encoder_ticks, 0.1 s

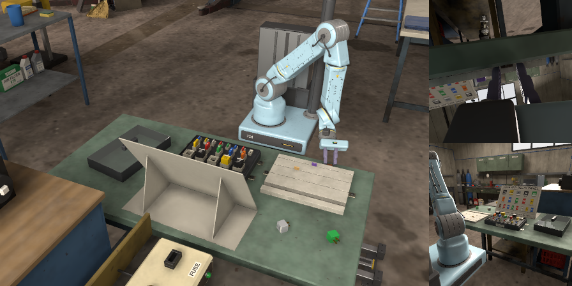R joints -68 36 -6 141 -148 58 -16, 360 330 11, 79 22 -58, -28 96 -1, 25. Torso joints 489. Base. Camera 1688 454 941, -76 -34 -56, -41 91 -1
1275,2456,1977,3655,359,2711,1868,25,489,0,0,2048

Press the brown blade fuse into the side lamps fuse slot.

1275,2456,1977,3654,360,2711,1867,0,489,0,0,2048
